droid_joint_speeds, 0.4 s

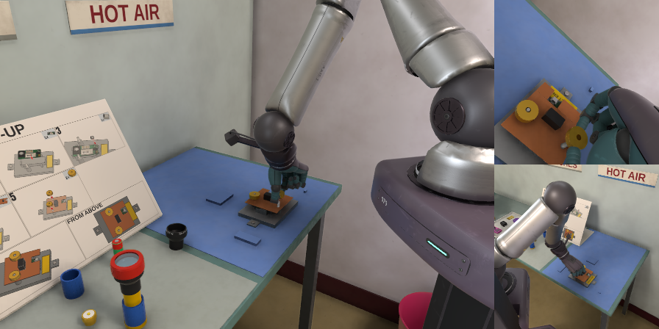R joints 82 54 38 125 81 -65 -19, 212 -329 832, 0 0 -100, -62 -78 0, 10, tips 18 29 106, 18 64 108, 6 45 66, -10 41 59, -22 41 53. Torso joints 716. Base. Camera 489 396 1273, -23 -88 -42, -97 25 2

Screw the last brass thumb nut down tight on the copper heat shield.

[-0.02, 0.03, -0.01, -0.01, -0.02, 0.00, 0.02, 1.00, 0.000, 0.000, 0.000, 0.000, 0.000, 0.000, 0.000, 0.000, 0.000, 0.000, 0.000, 0.000, 0.000, 0.000, 0.000, 0.000, 0.000, 0.000, 0.000]
